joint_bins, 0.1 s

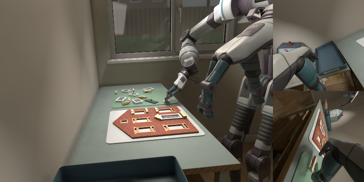R joints 16 71 -63 129 -26 -45 31, 433 -290 52, 59 -39 -71, 57 82 2, 46, tips 21 13 153, 21 103 155, 9 54 93. L joints 32 58 -15 102 52 -73 19, 672 483 282, 0 0 -100, -100 0 0, 119, tips 21 13 152, 30 -130 154, 6 -130 154. Torso joints 569. Base. Camera 977 780 418, -28 -92 -26, -95 30 -5

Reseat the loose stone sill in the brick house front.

128 127 127 126 126 128 129 98 128 128 128 128 128 128 128 128 128 128 128 128 128 128 128 128 255 128 128 128 128 128 128 128 128 128 128 128 128 128
